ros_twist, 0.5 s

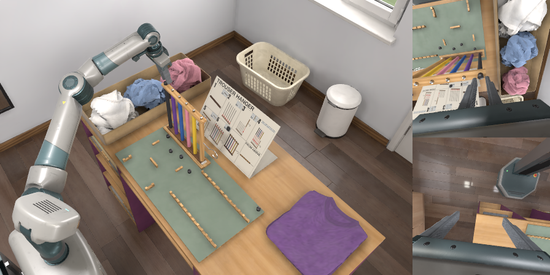R 332 -505 312, 0 0 -100, 0 100 0, 128. L 754 505 356, 22 -1 -98, 0 100 -1, 25. Base. Camera 143 -552 1442, 39 49 -78, 79 -62 0

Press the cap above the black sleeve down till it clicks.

right_twist: {linear: {x: 0.000, y: -0.001, z: 0.000}, angular: {x: 0.00, y: 0.00, z: 0.00}}
right_gripper: {position: 0.128}
left_twist: {linear: {x: 0.002, y: -0.001, z: 0.006}, angular: {x: 0.01, y: 0.05, z: 0.00}}
left_gripper: {position: 0.025}
cmd_vel: {linear: {x: 0.000, y: 0.000}, angular: {z: 0.000}}
